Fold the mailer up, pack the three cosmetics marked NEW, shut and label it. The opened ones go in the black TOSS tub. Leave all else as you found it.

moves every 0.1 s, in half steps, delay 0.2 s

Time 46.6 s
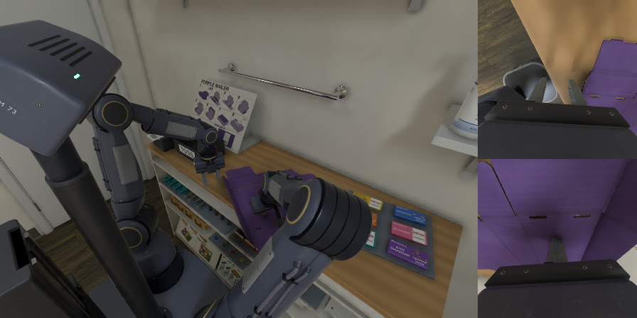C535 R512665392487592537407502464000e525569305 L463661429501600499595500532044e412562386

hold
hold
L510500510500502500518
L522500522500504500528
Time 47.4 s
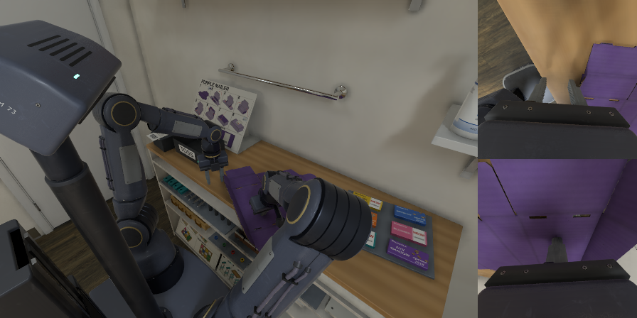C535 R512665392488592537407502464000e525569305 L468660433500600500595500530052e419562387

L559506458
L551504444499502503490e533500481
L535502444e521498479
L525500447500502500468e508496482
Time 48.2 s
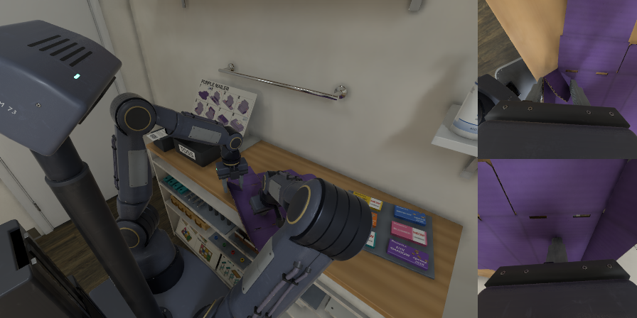C535 R512665392487592537407502464000e525569305 L485661419500600501595500530044e428562383

L507500496
R496516493 L503500498498500501500
R495496491
R501476493496498500500
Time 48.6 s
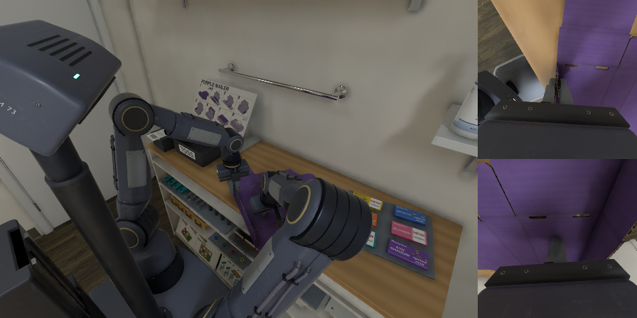C535 R512665392487592537407501464000e525569305 L486661416501600501595499531009e428562382

R529472495500492500500
R562482495500484500500 L498500497500500500500
R577492494500480500500 L500500488500490500500
R577494494500480500500 L500500479500478500500
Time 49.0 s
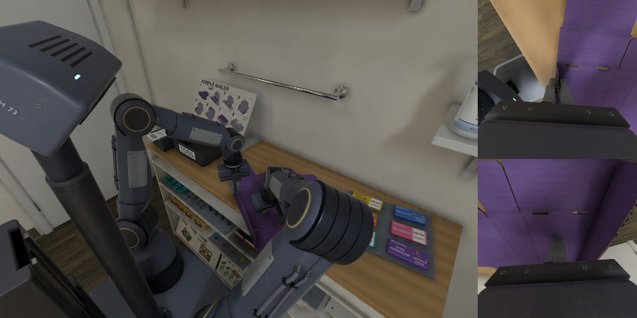C535 R516661391486593535408501460000e527570301 L487661416500600500595499530009e428562382

R575494495500482500500 L500500475500474500500
R575494495500482500500 L499500473500474500500
R577496494500480500500 L500500475498474501500
R577496491500480500500 L502500474498472501500
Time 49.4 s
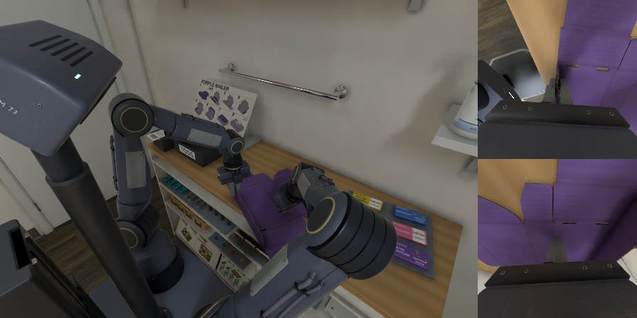C535 R533660390480593532415500447000e534574300 L487661412501600501590499544008e427561380

R577498491500480500500 L501500472500472500500
R576502488499482498500 L501500472500474500500
R573510482499482498500 L500500475498474501500
R567514481500482500500 L500500475498476501500
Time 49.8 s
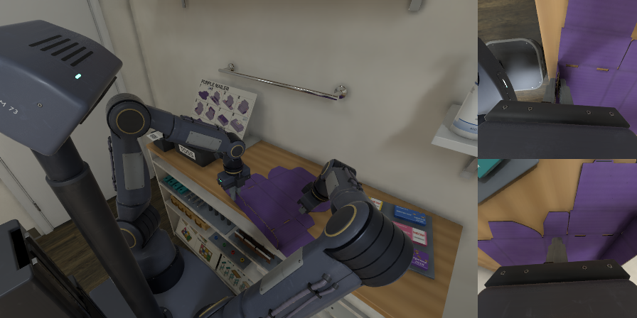C535 R550659388475593529424500435000e542580301 L488661406501600501579499562008e427561377

R541510487500488500500 L500500484498484501500
R513504495
hold
L497500499
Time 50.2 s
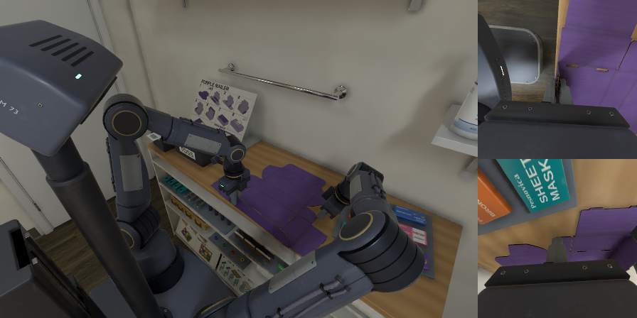C535 R561661385472593526431500427000e546584302 L488661403500600500569499572008e427561375

hold
hold
R497498502 L497500499
L496500500
L496500500500500500500
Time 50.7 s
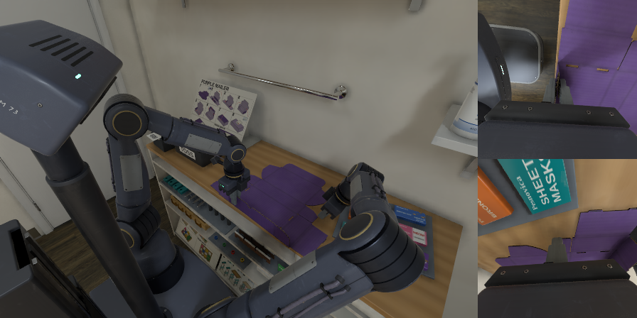C535 R561661385473593525431500427000e546584302 L488661403500600500569500572008e427561375

hold
hold
R491506489502506499500 L497498499495500496500
R487512480502510499500 L496496500491500491500
R486508487 L496496500490500490500
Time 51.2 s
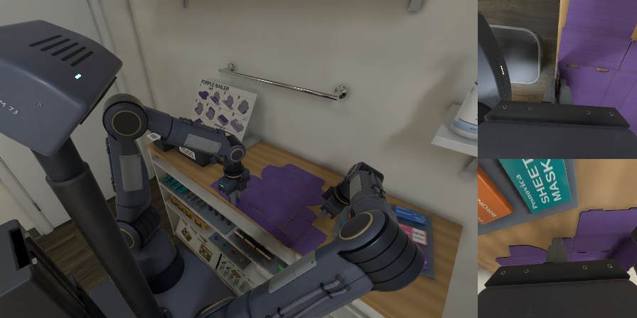C535 R561661385473593526431500427000e546584302 L488661403500600501569499572008e427561375

R488500502 L497496502491500491500
R484486513 L498498501493500495500
R478474519
R478466522
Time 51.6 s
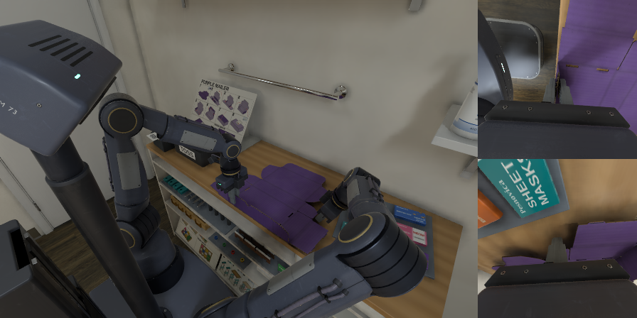C535 R559663384474593527428501430000e545582300 L487660403506600495569500572008e423560378

R475464521
R475466521
R475468521
R474478524 L501500497502502499500
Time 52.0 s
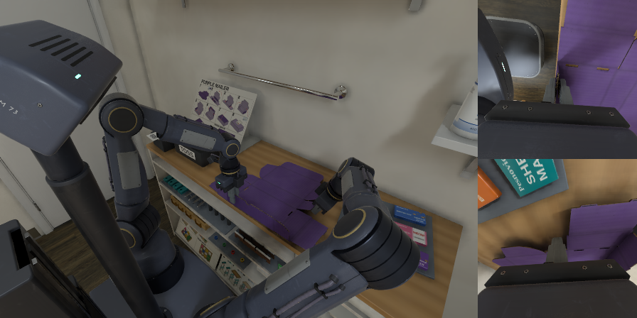C535 R555657388475593527428501430000e543580301 L487660403506600494569500573008e423561378

R474490524 L501500497505500504500e514500488
R472502527 L501502497507500508500e521500484
R471510530 L501504497507500508500
R467518532 L499504498506502506500
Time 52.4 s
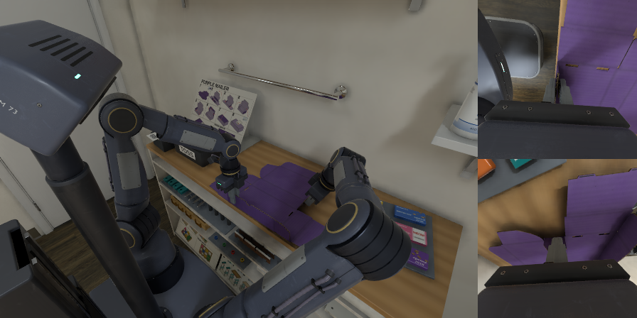C535 R550652393474593527428501430000e541580304 L487660403506600495569500573008e424560377

R467524532 L499502498505502504500
R470530528
R474534524
R482534517
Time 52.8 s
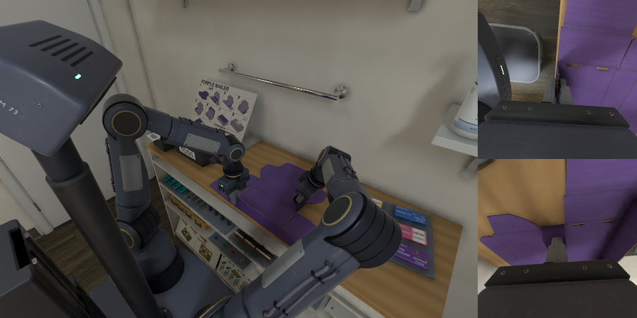C535 R543657400474593527428501430000e541582311 L488661403501600500569499573008e427561375

R488530511
R493520504
hold
R497506499
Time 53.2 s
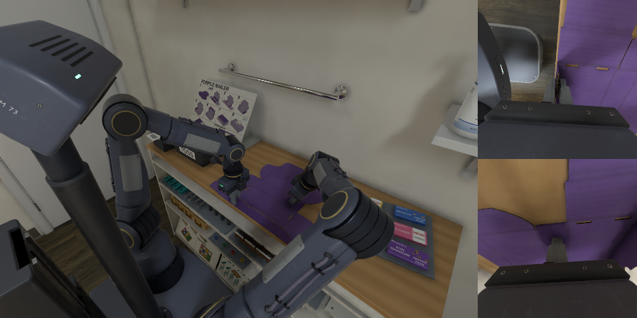C535 R540663404474593527428501430000e542583315 L488661403501600500569499573008e427561375

hold
hold
R499478503
R502452503
R513432490
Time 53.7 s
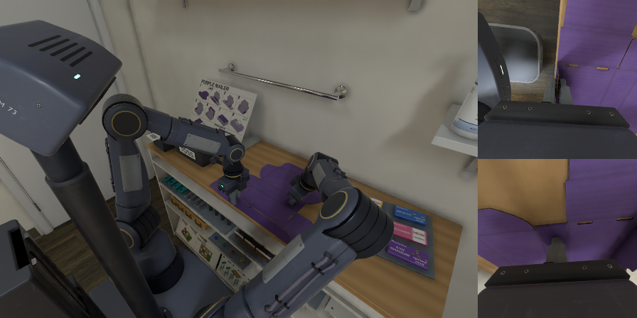C535 R540662404474593527428501430000e542583315 L488661403501600500569499573008e427561375

R519436469499500498540
R494456439495500496540
R460478417491500491540
R444490408487500489540
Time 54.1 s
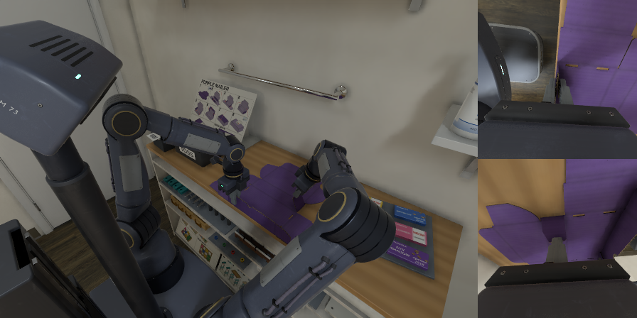C535 R542651400475593527428501430000e540580311 L488661403501600500569499573008e427561375

R442490404486498487540
R445490405487498489500
R445490405487498489500
R442490404486498487500
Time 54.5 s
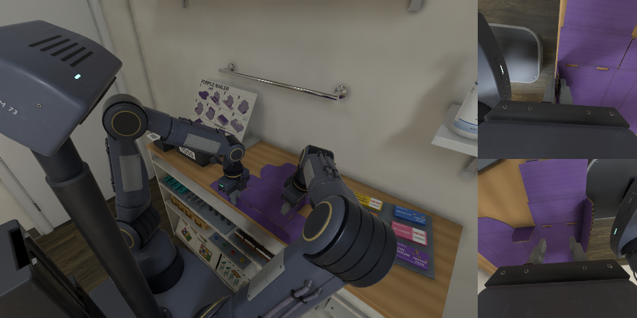C535 R530648378484597517429501430058e527569293 L488661403501600500569499573008e427561375

R443492406486498487500
R451506413487498489500
R463528425487500489500
R490560457487498489500
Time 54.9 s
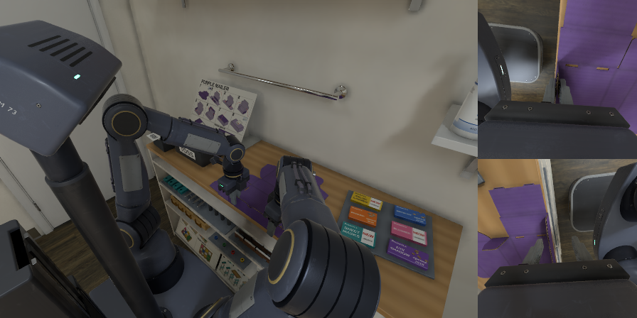C535 R518648358493599508429501429058e513564279 L488661403501600500569499573008e427561375

R516580491487498489514 L499500498
R527558515
R524520526
R517500543 L497500499501500502500
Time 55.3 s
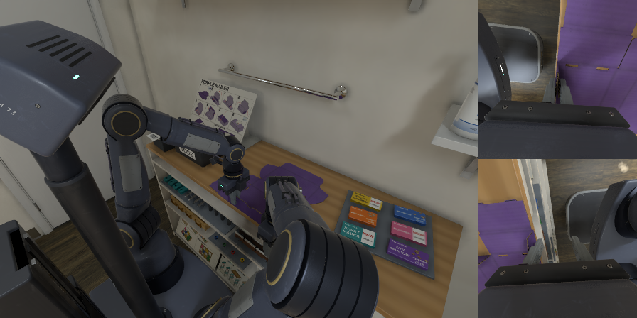C535 R519660353500600500430500428058e516565282 L488661403501600500569499573008e427561375

R508498560
R494498567e538518559
R480498566501500497491
R468498557
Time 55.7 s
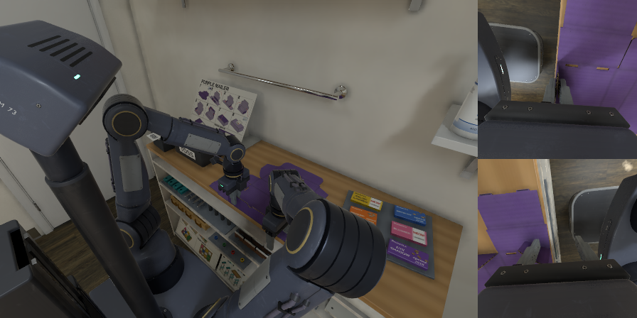C535 R522661363500600500430500429072e523567292 L488661403501600500568500573008e427561375

R463498544500500500468
R467498527
R475500516500500500468
R484500511
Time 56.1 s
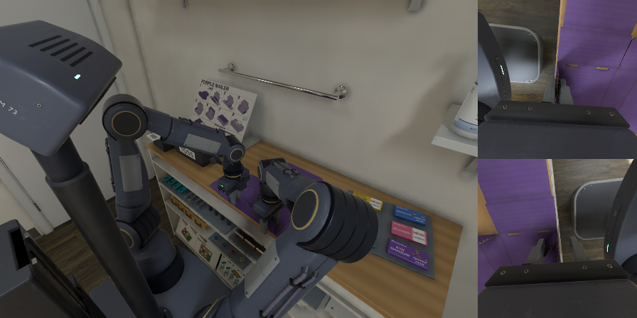C535 R516661375500600500430500429043e527570304 L488661403501600500569499573008e427561375

R495498507503498501474
R500498504
R499498503500500500500 L499500498501500502516
R499498503 L499498498501502502500
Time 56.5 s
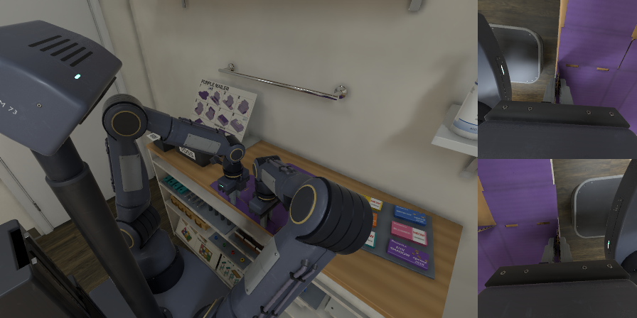C535 R513661377500600500430500429009e527570307 L488661403501600500569500573008e427561375

L499492498500504500530
L496476505
L493460513500502500519
L490452519
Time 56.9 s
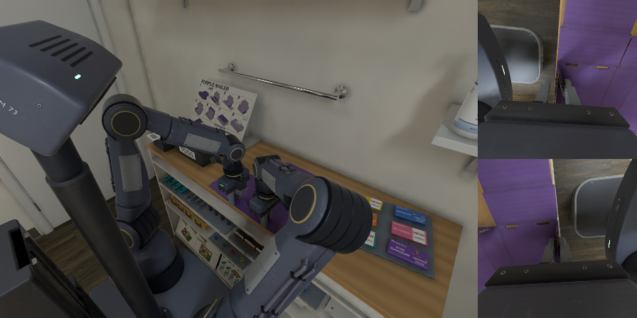C535 R513661378501600500430500429009e527571308 L488660403500600500570500572034e427561375

L489454529500500500460
L488470561493500492460
L489490591485500485460
L495506606483500482500
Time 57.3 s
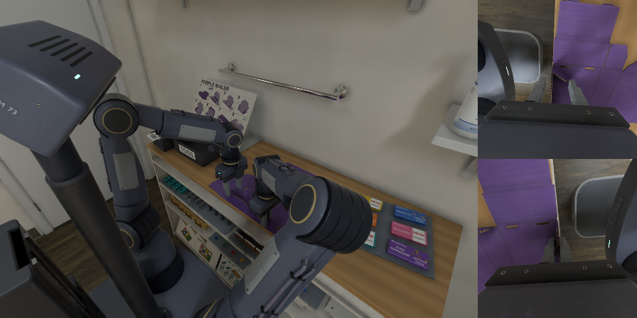C535 R513661378501600500430501429009e527571308 L486650408501600499570500571046e421560377

L506518605483500482464e550518548
L520532597483500482500e566528557
L531542593485500481500e568538569
L538550589484500479500e565550580
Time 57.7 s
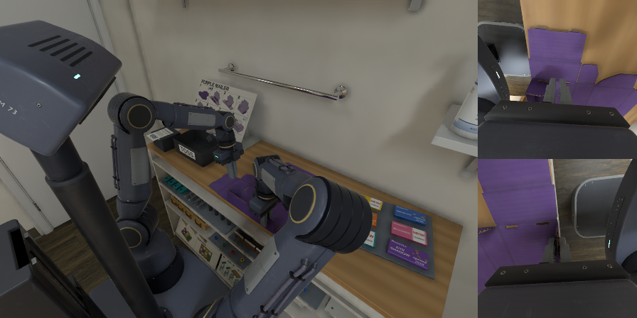C535 R513661378501600500430501429009e527571308 L486652431514598486570501571000e426563386

L538550580485500481500
L525534548490500487500
hold
hold
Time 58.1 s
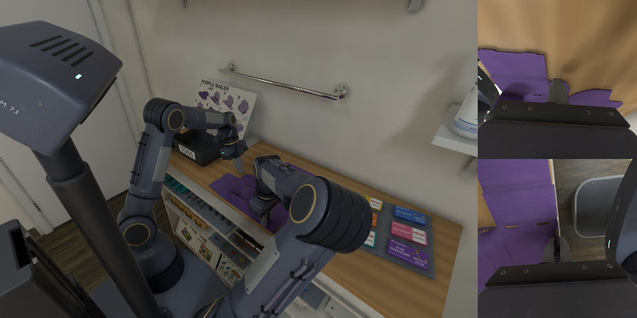C535 R513661378501600500430500429009e527571307 L494663449526593474570500571000e440573402

L501498497
hold
hold
L501496497
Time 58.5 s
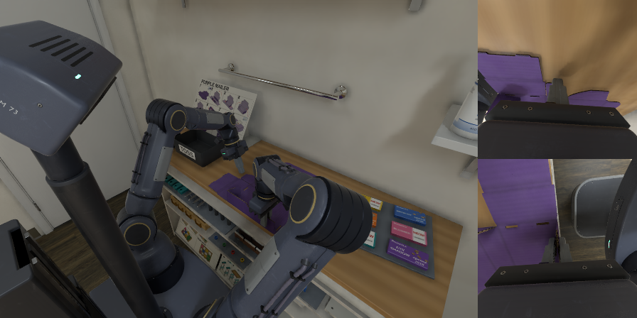C535 R513661378501600500430500429009e527571307 L494663450527593474570499571000e441575405

R501500497 L503496496
hold
hold
hold
R501498497505500504500 L495498498
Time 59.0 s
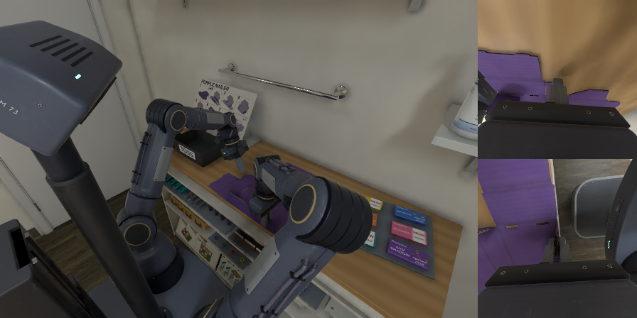C535 R514661378501600500430500429009e527571307 L494663449527593474570499571000e441575404

R501496497509500509500 L490498499
R503494496510500510500 L495498496
R501496497509500511500 L502496492
R501498497 L512486484
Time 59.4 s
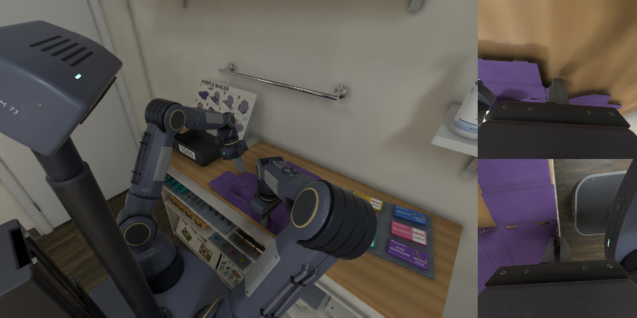C535 R514660377496600505430501428009e527570304 L493663449527593474570499571000e440574404

L519474480
L521466479
R498498501503500501500 L520466478498500501500
R497498502 L521466477
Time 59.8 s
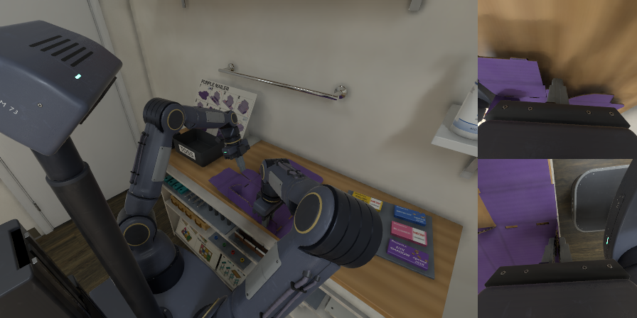C535 R514660377494600506430500429009e528570302 L496659447527593474570499571000e440573403

L521468477
R496500500500498500500 L523478476
R496502500496496497500 L525490475
R497504502493498495500 L526502472
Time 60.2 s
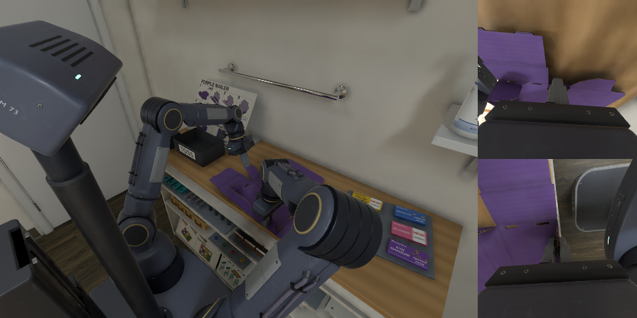C535 R514660377494600507429501430009e527570302 L501653442527593474570500571000e440571400

R497504502492498493500 L529510470
R497502499493498492500 L531518469e523502487
R497502499495498496500 L530524467
L528530468
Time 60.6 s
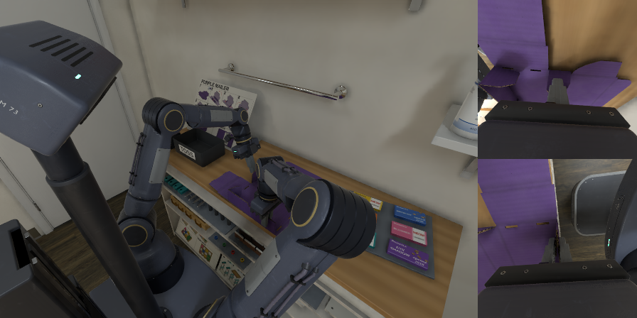C535 R514661378499600502430500429009e527570306 L507654436527593474570500571000e442571398

L527532474
R499500498500500500500 L519534480
L511532487
L503520494
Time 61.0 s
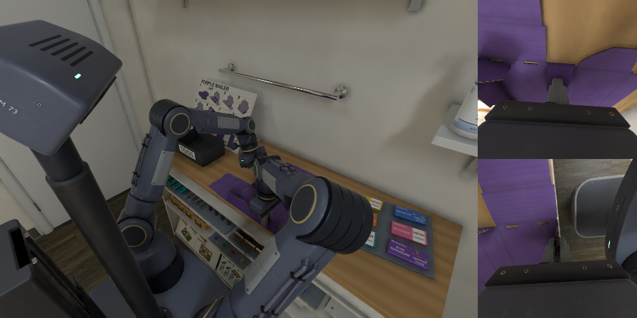C535 R514661378500600500430500429009e527570307 L513661430527593474570500571000e447572396

L499502498
L497478499
L493450504
L480434513
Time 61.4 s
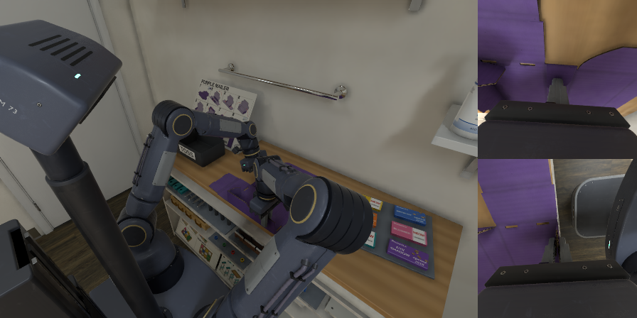C535 R514661378501600500430501429009e527570307 L514663429527593474570500571000e448573396

L464436522500498500500
L440458529499492503500e466486496
L422480528496484505500e461486496
L411494525494480506500
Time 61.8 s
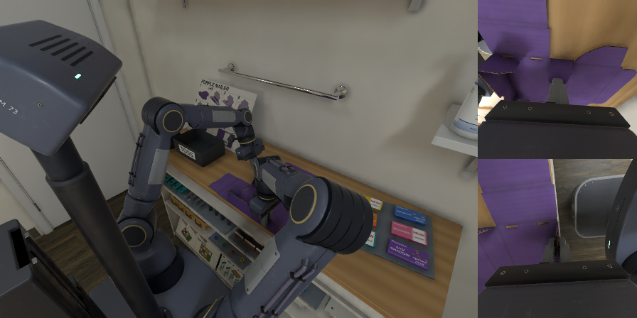C535 R514661378501600500430501429009e527570307 L508651433527593474569500572000e442570395

L410504523494478506500
L408516519494478506500
L414526514494480506500
L415536511492480507500
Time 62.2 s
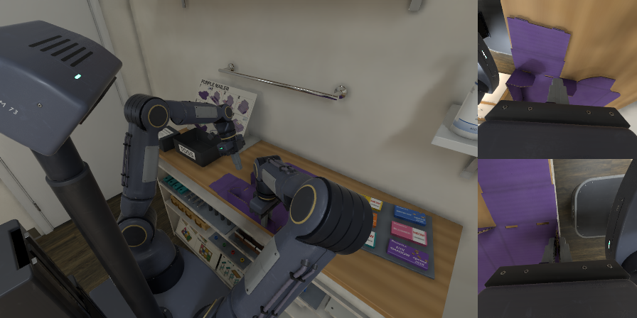C535 R514661378501600500430501429009e527571307 L490650439527593474557506582000e432567395

L419544506495480507500
R499498498505500504500 L419548506495478507500
R501496497509500509500 L427542504494478506500e491500505
R501494497509500511500 L456524499493474508500
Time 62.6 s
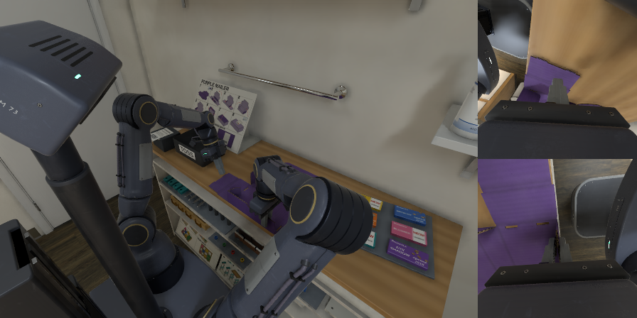C535 R514661378500600501430501429009e527571307 L471659441527593474543512589000e424566395

R501496497508500510500 L489504492492470511500
R501496497506500506500 L512482484492468511500
R501498497 L522466478494468510500
R499500498500500500500 L523458476492468511500
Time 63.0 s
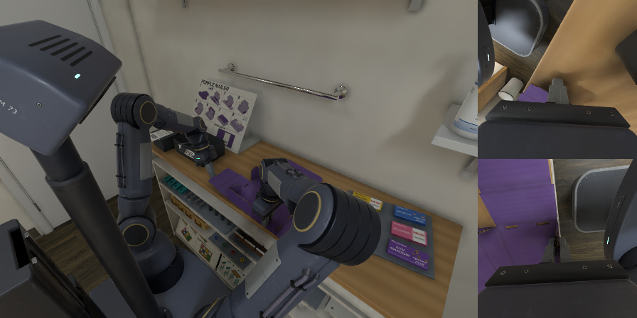C535 R514660377494600507430501429009e528570303 L464663441527593475523519595000e423566396

R496500500499500498500 L523456476491466509500
R493500504496498497500 L523460476491468509500
R493502504495498496500 L521466477491468509500
R494502506495498496500 L522470478491468509500
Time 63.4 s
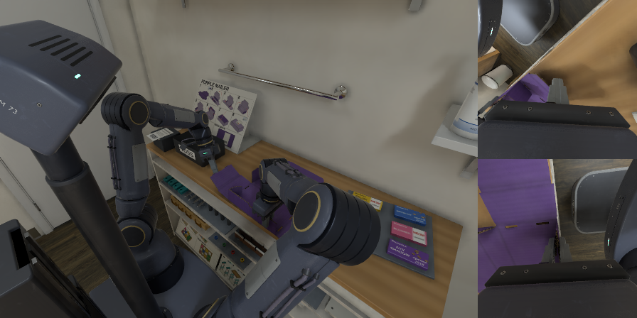C535 R514660377497600504429500429009e527570304 L469653436525594476494526596000e420563389

R495502503495498496500 L521474477490470508500
L515484485494480506500
hold
L501500497
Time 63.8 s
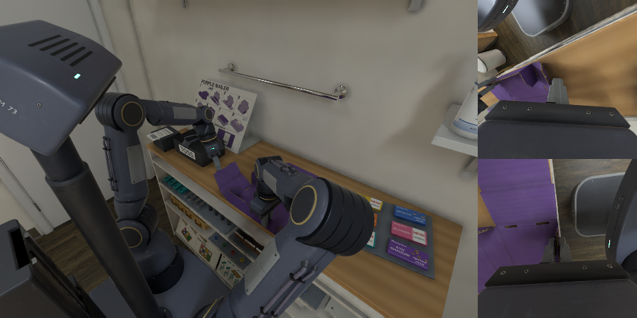C535 R514661377500600501429501429009e527570306 L473648432525594476473530591000e419562386

hold
L500494500
L495464512
L493436520502502499500e493500495
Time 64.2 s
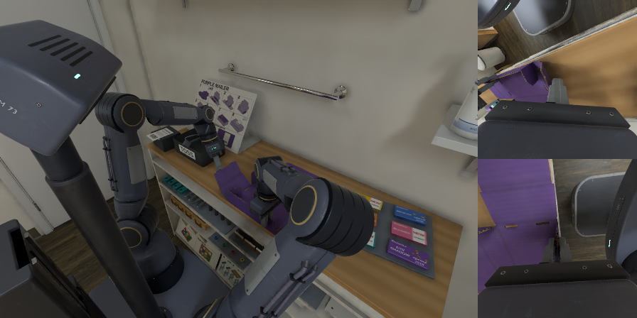C535 R514661378499600501429501429009e527570306 L473648432524594476473530591000e419562386

R499500498496498497500 L511448499504514495500
R499500498 L536480466508528493540
L547496453510536492540
L548498450510536492540
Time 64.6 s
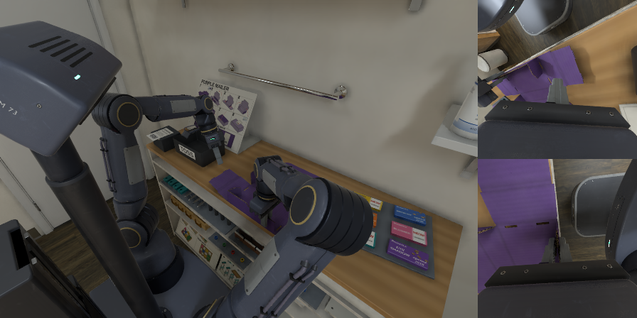C535 R514661378500600501430501429009e527571307 L474639433525594477480529594000e418562385

L548498450510534492540
L550498449510536492540
L547496453510536492535
L548498450510536492500
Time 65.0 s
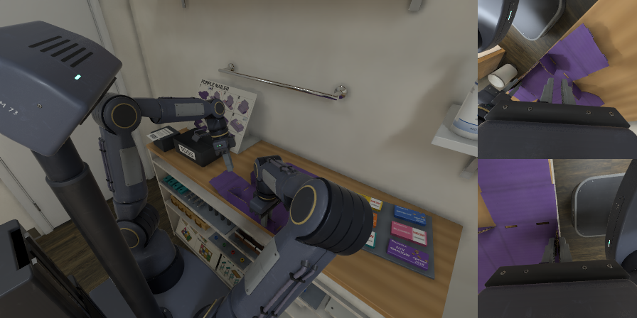C535 R514661378500600501430501429009e527571307 L485639423524594477507522597022e418561383

L548498450510534492500e521498488
L548498450509534491500e524498486
L549500452509536491500
L547506453510536492500
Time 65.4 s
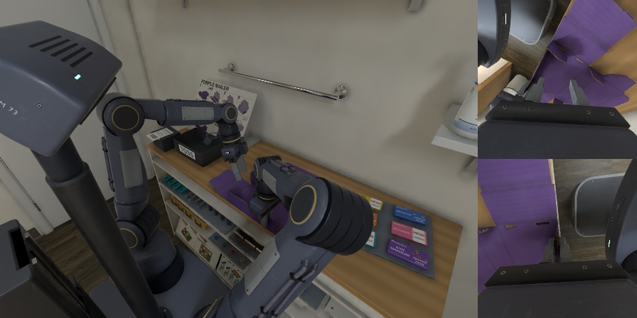C535 R514661378500600501430501429009e527571307 L496639412523595478534514593050e421561381

L545516454510536492500
L539528460510534492500
L533548465510530492500
L526564472508526493500
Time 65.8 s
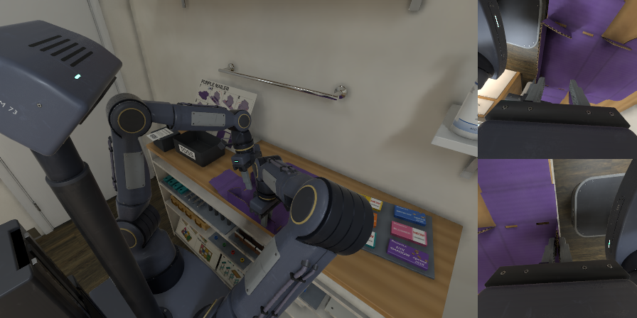C535 R514661378500600501430501429009e527571307 L506641403522595478558505581050e427561379

L520582478504516495500
L515590485e552516503
L507572492
R499500498499500498515 L501546497
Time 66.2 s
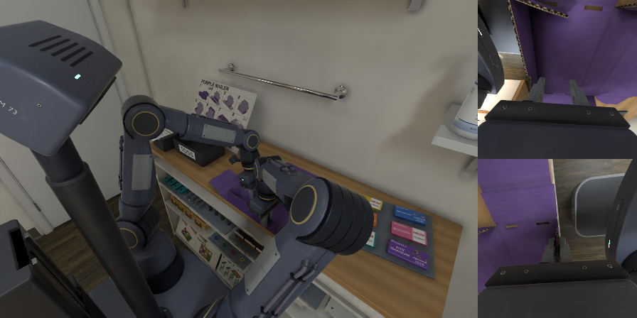C535 R514661378500600501430501429009e527571307 L512660397522595479570500571050e438564379

R498496497 L497528499
R500490496497500499529 L497522499
R507474492 L497524499
R514456492498498501532
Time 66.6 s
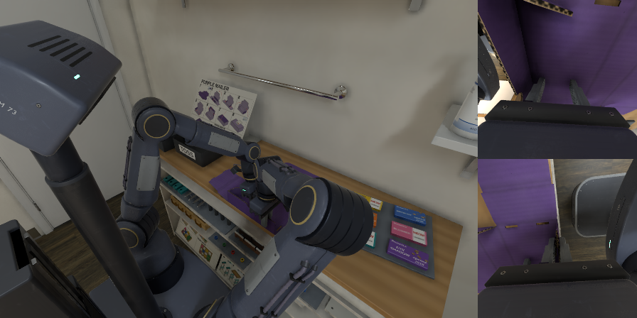C535 R514661378500600501430501429009e527570307 L513665396523595479570499571050e441565380

R523452492
R528452493500500500540
R546454504497502502540
R561464519493502504529
